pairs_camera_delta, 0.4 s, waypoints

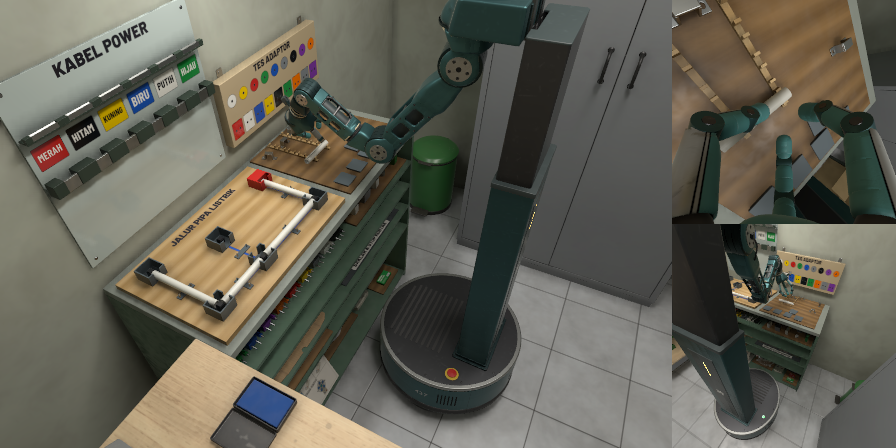R -70 -306 1611, 34 24 91, 93 -23 -28, 36, tips 0 -26 152, 23 13 152, -23 13 152. Base. Camera 1823, -6 -73 -68

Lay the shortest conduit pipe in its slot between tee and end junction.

position x=+8 y=-2 z=+17 rotation rx=+0.7 ry=+0.1 rz=+0.1 grip=-1 thumb thumb_x=+0 thumb_y=-1 thumb_z=+0 index index_x=+0 index_y=+0 index_z=+0 middle middle_x=+0 middle_y=+0 middle_z=+0 | base forward=+0 left=+0 turn_left=+0.1
